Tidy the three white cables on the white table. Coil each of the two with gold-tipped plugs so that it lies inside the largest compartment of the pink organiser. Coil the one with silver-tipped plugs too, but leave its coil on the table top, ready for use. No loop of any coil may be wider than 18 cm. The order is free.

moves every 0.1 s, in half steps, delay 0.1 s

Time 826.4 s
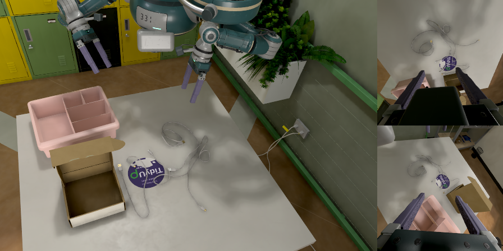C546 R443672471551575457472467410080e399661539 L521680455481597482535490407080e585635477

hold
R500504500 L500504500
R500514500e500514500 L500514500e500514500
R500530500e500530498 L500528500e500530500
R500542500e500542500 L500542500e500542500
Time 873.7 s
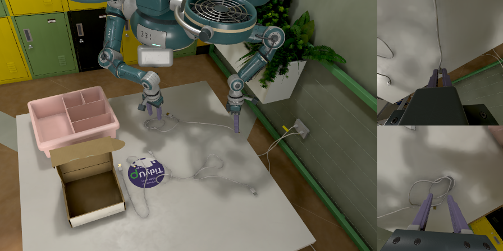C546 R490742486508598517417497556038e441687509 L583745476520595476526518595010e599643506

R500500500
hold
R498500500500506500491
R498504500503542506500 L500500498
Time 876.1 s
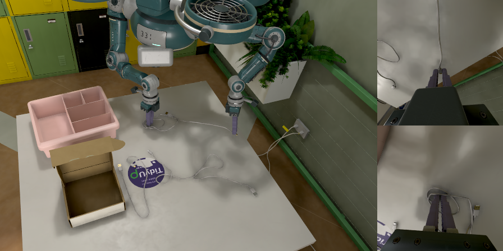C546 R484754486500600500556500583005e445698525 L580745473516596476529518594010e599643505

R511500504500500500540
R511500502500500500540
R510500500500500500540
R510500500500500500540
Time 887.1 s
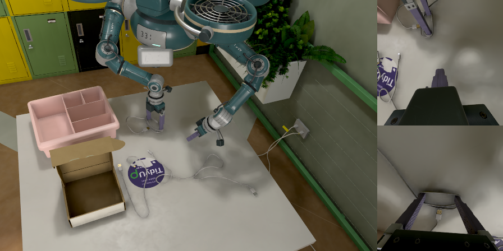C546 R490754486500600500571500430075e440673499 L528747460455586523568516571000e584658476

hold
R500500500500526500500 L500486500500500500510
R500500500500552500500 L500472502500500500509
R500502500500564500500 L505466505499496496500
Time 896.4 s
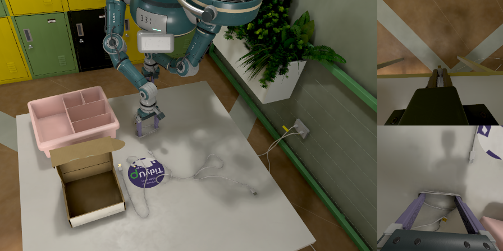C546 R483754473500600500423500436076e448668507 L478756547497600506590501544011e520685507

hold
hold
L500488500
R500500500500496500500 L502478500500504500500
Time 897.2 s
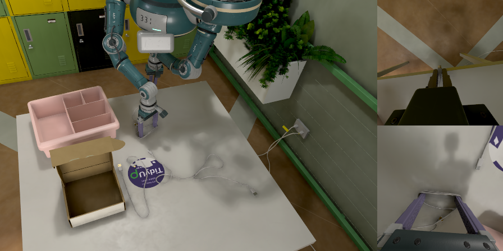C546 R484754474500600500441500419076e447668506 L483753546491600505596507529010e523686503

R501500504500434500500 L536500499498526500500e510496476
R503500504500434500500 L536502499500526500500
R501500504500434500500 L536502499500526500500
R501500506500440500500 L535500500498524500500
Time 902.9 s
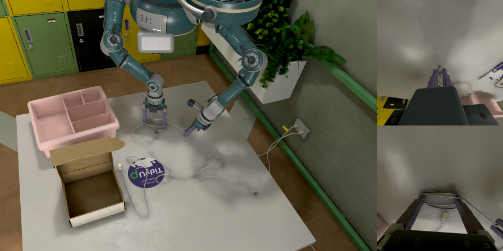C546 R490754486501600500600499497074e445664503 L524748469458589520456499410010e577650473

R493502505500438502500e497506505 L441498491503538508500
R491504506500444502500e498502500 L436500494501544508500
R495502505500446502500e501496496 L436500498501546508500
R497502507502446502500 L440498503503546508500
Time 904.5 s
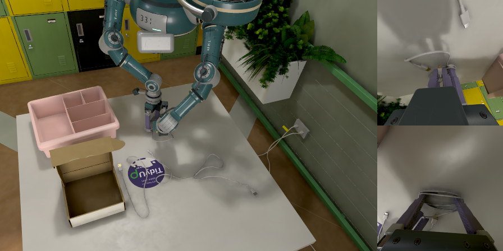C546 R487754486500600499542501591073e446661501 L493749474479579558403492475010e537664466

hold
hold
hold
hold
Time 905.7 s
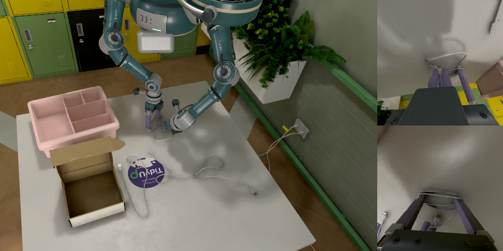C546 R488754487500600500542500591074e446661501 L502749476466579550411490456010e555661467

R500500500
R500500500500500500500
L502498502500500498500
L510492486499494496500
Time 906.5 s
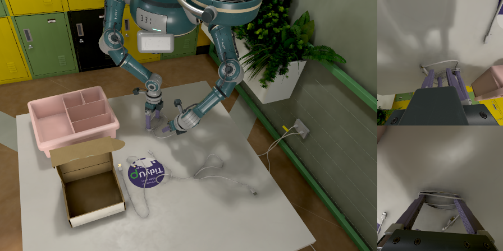C546 R488754487500600500541500591074e446661501 L506745470465581546416495446030e559658466

L530486476522426467500e524472498
L526490487526420465500
L524490489526418465500
L524490489526418465500
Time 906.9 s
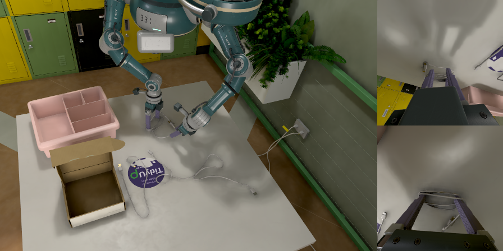C546 R488754487500600500541500591074e446661501 L513742463463584539453520414030e565652465

L526490489526418465500
L528490489528418464500
L526492489528418466500
L517494495528418466500
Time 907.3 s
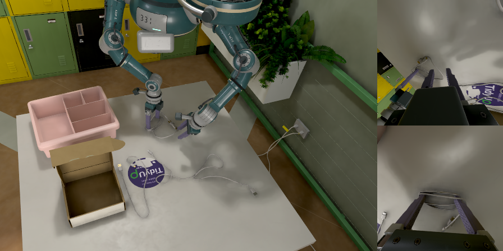C546 R488754487500600500541500591074e446661501 L518740461463586534509540409030e569647466

L509496502529418468500e503478495
L500498510531418470500e499484494
L494498513531418472500e502492498
L491500516533416471500e502498500
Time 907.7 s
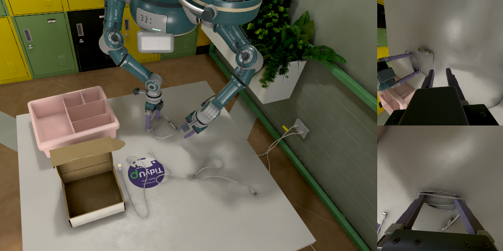C546 R488754487500600500541500591074e446661501 L521739461464588531572547449030e570643465

L489500518533416471500e502500502
L484502521533416471500e503504504
L478504526532416474500e500506502
L471508532532416474500e496508501
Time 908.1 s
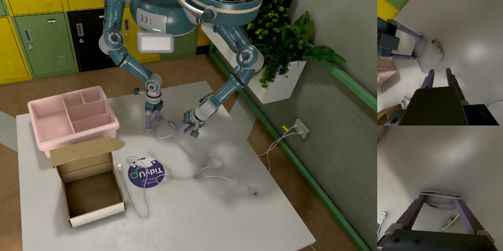C546 R488754487500600500541500591074e446661501 L518739465464588530593534513030e571643465

L468508534530418476500e494510499
L471506530525434481500e491510498
L480504522520452486500e494508499
L488502512511474492500e496508501
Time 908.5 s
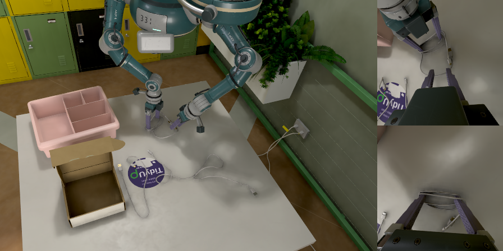C546 R488754487500600500541500591074e446661501 L512740472463588528574510566030e570645465

L497502505504490497500e498504500
hold
hold
R500500500500500500492 L514494497497500496500
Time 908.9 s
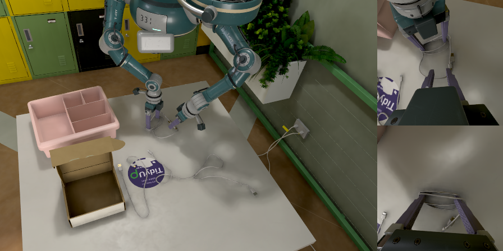C546 R488754487500600500541500591074e446661501 L511741473462588528566505575030e569646465

R500500500500500500490 L533488492493500493500
R500500500500500500490 L562480482486498490500e552476529
L587472474479498486500e572470548
L602466471476498482500
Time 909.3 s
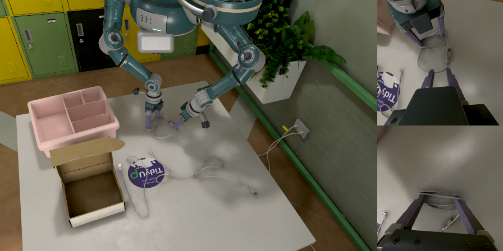C546 R488754487500600500541500591074e446661501 L515739472465591524566505575030e575643468

R500498500500500500490 L604466469476498480500
R500488500500500500490 L607470472476498480500
R500476500500500500489 L608474478476496478500
R497462496 L612484487479494473500
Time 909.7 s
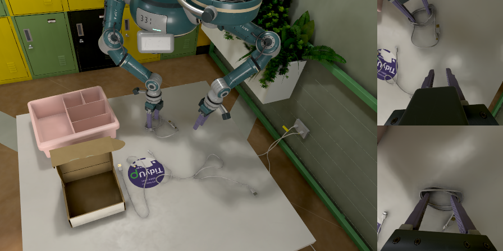C546 R488754487500600500541500591054e445660501 L537732466477597507566510575030e589636482

R497452496502504500500 L615494495480494471500
R500446498515528495500 L618498499480492469500
R501446504527558493500 L618500502478492468500
R500456502526584497500 L614498503480492467500
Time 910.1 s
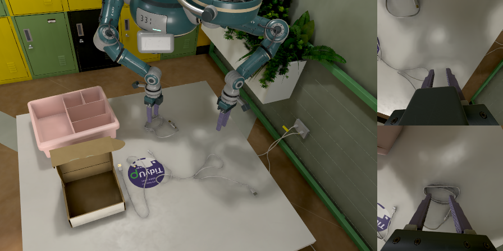C546 R488744487502600504549496587045e441655498 L564729464499599489564509576030e596631496

R502472502519592505500 L609498504482492471500e512492543
R502488502511562506500 L586498502485494476500e508498533
R500496502505524503500 L553500502489496486500
L525500502495498493500
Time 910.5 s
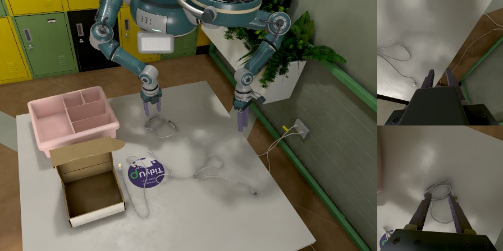C546 R488737487507599516587486547045e438654498 L586728464520595476562507578030e599629505

hold
hold
hold
hold
R506504497501544508500 L489502498502506502500
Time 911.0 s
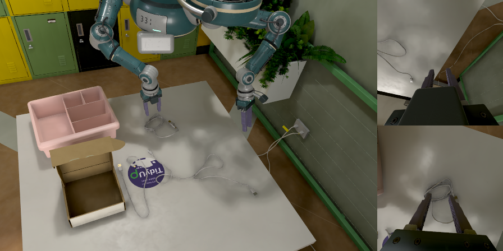C546 R488737487507598516588486545045e438654498 L589728464523594474561507579030e599629506

R509508496503586514497 L479502498505514505500
R508510497503604516500 L471504497507520507500
R502510500503606516500 L465504496508526509497
R500510498503606516500 L457506498510530510500
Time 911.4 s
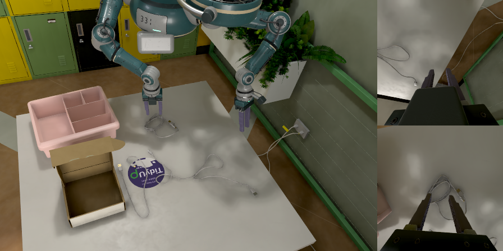C546 R489738487506599514600494497045e439656498 L586729464518595475568506573030e599629505

R500510500503606516500 L453506497510534512500
R500510500501606514500 L451506497513534514500
R500510500501608514497 L453506499512534512500
R500510500502608512500 L451506499510534512500
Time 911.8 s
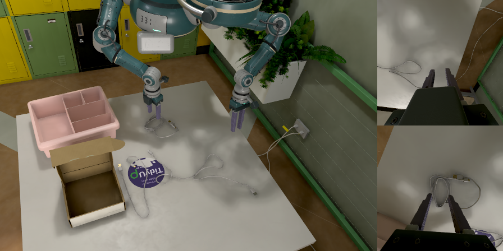C546 R489740486505599511569505428042e439658500 L576730463505598480583507556027e598629501

R500510500500606512500 L453506499510534512500
R498510500500608512500 L453504499512534512500
R500510500500608510497e502524520 L451504499513536514500
R500510498500606510500 L451504499511536514500
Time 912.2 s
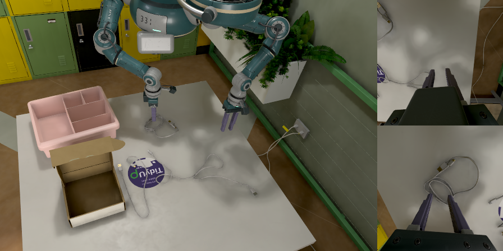C546 R489743486504600509496509400039e439662502 L566731463492599489593511534027e596630496

R500514500499600508500 L453506499510534512497
R500526500495564507500 L451506501508534513500
R500538500493524505500 L448506504507534515500
R502540500491504504500 L446508506505534515500
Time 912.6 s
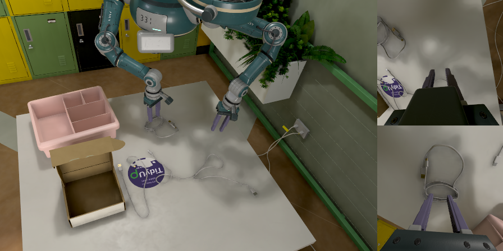C546 R489746486502600506435506424036e441667506 L555732463481598500598519511024e594633489

R500534500491500504500 L444510504503534518500
R498524500 L444510506503534518500
R500516500498500500520 L443512509501532518500
L443512509501532518500
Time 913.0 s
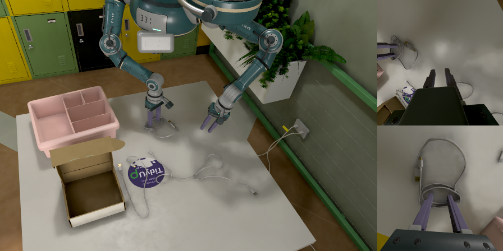C546 R489753486500600500434500425036e444670508 L544734464470595510594531487024e590637483

R502502500500498500534 L443510509502532520500e471518467
R500500500 L443510509502534520500e469518467
R500500500500500500536 L445510508501532518497
L447510512501530516500
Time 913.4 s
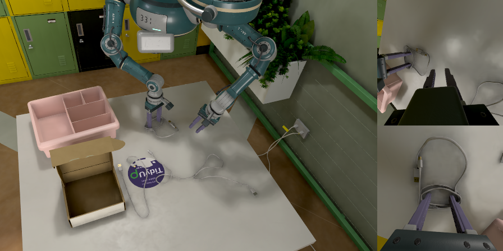C546 R489754486500600500434500425050e444670508 L531737466461590519583544466024e584641476

R500500500 L455508508501526516497
L462508505500522512500
L472506505500518510500
L484502503
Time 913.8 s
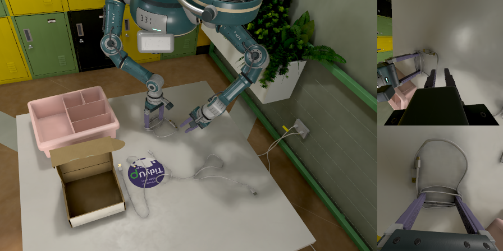C546 R489754486500600500434500425075e444670508 L521739468456585528570553451021e578646472

hold
L500500500500500500500
hold
hold
L493522505497500494500
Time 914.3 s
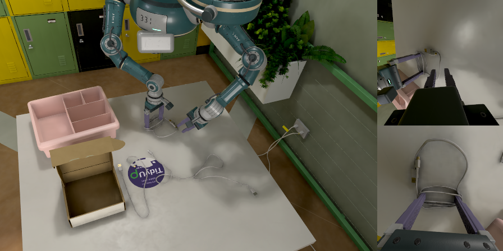C546 R489754486500600500434500425075e444670508 L519739468455584530566554448021e577648471

L484544511496500491500
L480548512497500492500
L484540511
L488532510
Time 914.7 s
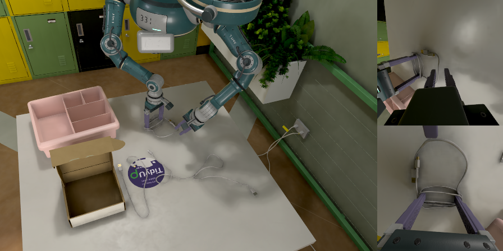C546 R489754486500600500434500425075e444670508 L517745470458586529568551447021e572651470

L489524508
L492512503
hold
hold
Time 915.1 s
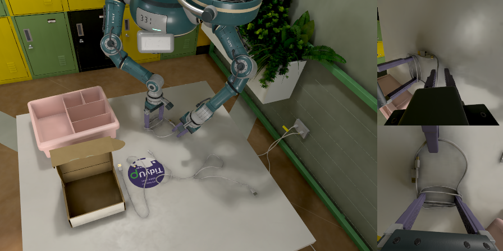C546 R489754486500600500434500425075e444670508 L514751471459587528569550447021e569655469

L500500500500500500479
hold
hold
hold
hold
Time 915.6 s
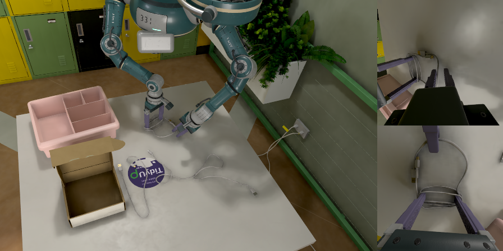C546 R489754486500600500434500425075e444670508 L514751471459587528569550447014e569655469

hold
hold
hold
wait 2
L506498497484524511500
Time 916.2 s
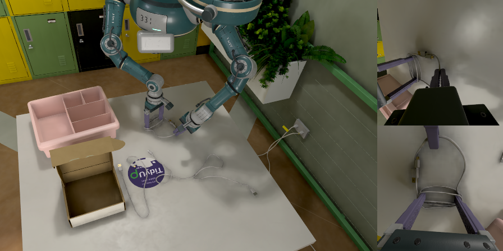C546 R489754486500600500434500425075e444670508 L514751471459587528569550447003e569655469

L511496496468550522500
L513494495464560525500
L513494495468562522500
L513496495467562520500
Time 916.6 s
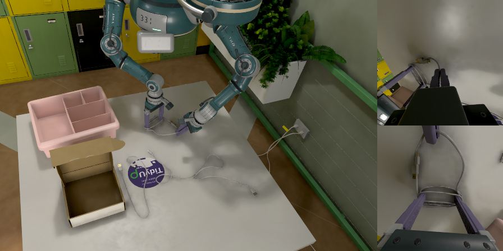C546 R489754486500600500434500425075e444670508 L516750471455586525539543419003e572655472

L513496495467562520500
L514496497467560520500
L514494497467558520500
R500500500500504500500 L511494502475544517500
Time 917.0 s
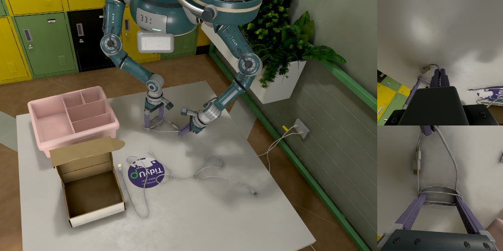C546 R489754486500600500434500425075e444670508 L519750470454585524493524403003e575655474

R500500500500510500500 L509494506480530512500
R498502500500512500500 L508496511483522509500
R496502501500512500500 L508496509485520509500
L505498505491512506500
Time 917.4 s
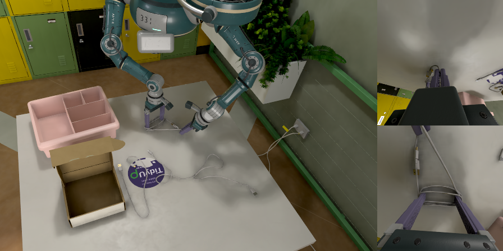C546 R490754486501600500430500429075e444670509 L520748471451584522470508405003e578654477

L504498501496504503500
hold
hold
L506500499
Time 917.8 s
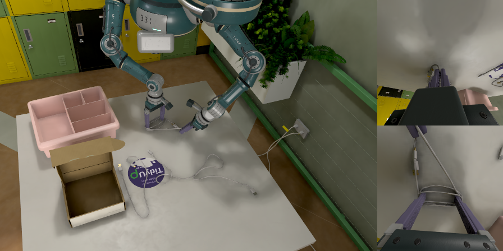C546 R490754486501600500429501430075e444671509 L520748472450584522466504406003e579654477

hold
R492502501501514504500 L502500502
R492502501501544504500 L491500508502496500500
R492502499500572502500 L483498515502492500500
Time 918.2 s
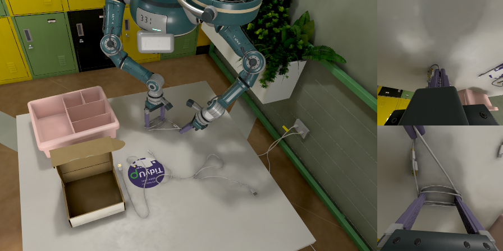C546 R490754486501600499424500435075e444671509 L520748472450584522466504406003e579654477

R492504499502586502500 L481498518504492499500
R492504501502588502500 L483498515504492501500
R492502501500588502500 L488498512504492501500
R490502502501586504500 L490498512504492501500
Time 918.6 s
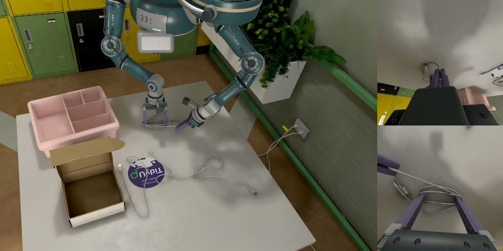C546 R490754486501600500401501488075e445673512 L515748475448583521471506404003e578655477

R492504501501588504500 L492498510502490502500
R492504501500588502500 L492498510
R492502501500586502500 L484498513498498502500
R492502499500584502500 L474500515495504505500e490502492
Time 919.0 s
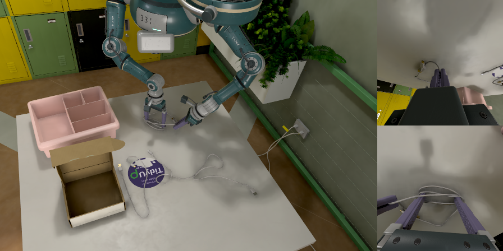C546 R490754486501600500413501549075e445676515 L512748478446582519475506403003e578655477

R492502499500584502500e504508509 L465500519493506507500e483506487
R492502499500586502500e501504506 L458500524493506507500
R491502498500586502500e500502502 L460498524493506507500
R491502498500588502500e500502502 L468498522493506507500
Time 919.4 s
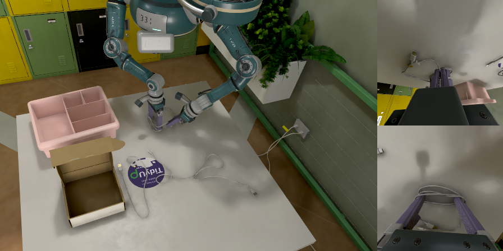C546 R490754487501600500455500589074e446678517 L504748481442580516472499404003e575657475

R491502494500588502500e503504508 L486500521495506505500
R488504490500588502500e506508511 L502500522495508505500
R483504487501590504500 L513502526495510505500
R477504484501582506500 L518502529496510503500
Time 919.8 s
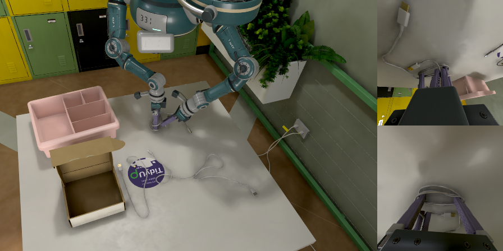C546 R492754488502600500504500600072e447679520 L499747480437577512470490405003e573659475

R471506485501554506500
hold
hold
hold
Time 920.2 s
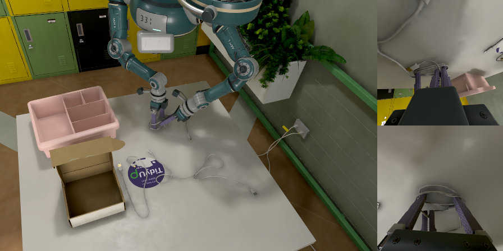C546 R494753488503600500536499593070e449681522 L497747480435575510469485406003e573660476

hold
hold
R463510485499480506500 L527506527510502490500
R463510485499446506500 L529506525514500487500
R466506484501430506500 L525504524514500487500
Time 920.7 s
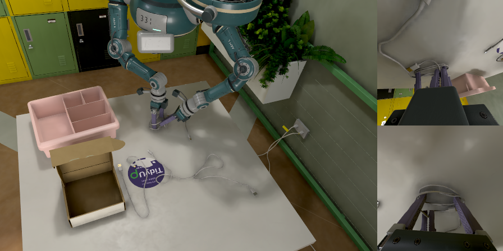C546 R493753488502600499528500596070e449680521 L498747480435576511469487406003e573660476

R475504484501428504500 L522502520514498487500
R481504487500426502500 L531500513514496489500
R486502490502430502500 L535500504513496492500e504476487
R491502494502456502500 L527500501
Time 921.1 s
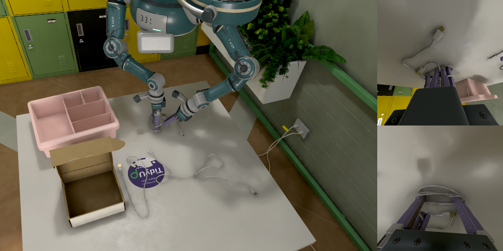C546 R490754487501600499471501596073e446678517 L501748481440579515471496404003e574658475

hold
hold
hold
hold
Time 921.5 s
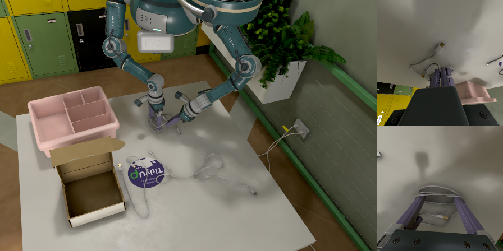C546 R490754487500600500452500588074e445677516 L504748481442579516472499404003e574656474

R495502497500492500500 L503500504502500498510
R495502497498482500500 L503500504502500498515
R495500497498478502500
R498500498500478502500 L501500504500500500517
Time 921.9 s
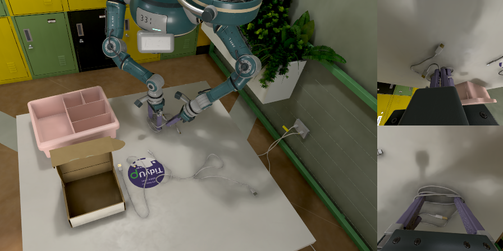C546 R489754487500600500447500585074e445676515 L504748481442580516472500404003e574656474

R500502500500478500500
R500500500500476500500 L502498500502500500512
R498500498500472500500 L509486496
R500500498500468500500 L517474493500502500500
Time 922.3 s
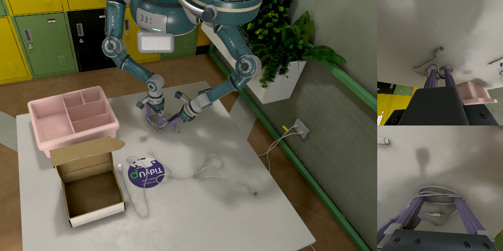C546 R489754487500600500433500574075e445676514 L505747481442580517472500404021e574656474

R502500502500462500500 L524472489498508498500
R500500500500456500500 L526480487497516496505
R500500500500450500500 L522490486497526496500
R500500500500446500500 L522498486497532494504
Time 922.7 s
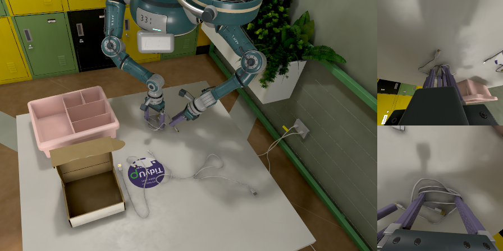C546 R489754486500600500415500553076e445674513 L510742479445581519467500406026e578651475

R500500500500444500500 L522502486497534492500
R500500500500444500500 L519502484495534493500
R500500500502448500500 L519502484495534495500
R500500500502454500500 L521502484495534495505
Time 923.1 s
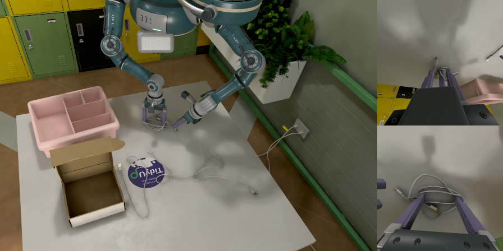C546 R489754486500600500401500515076e444672511 L514742476454584529445499417030e576651473

R500500500500464500500 L519504484497530492500
R500500500500476500500 L516504487497524494500
R500500500500488500500
R500500500 L504500497500504498500
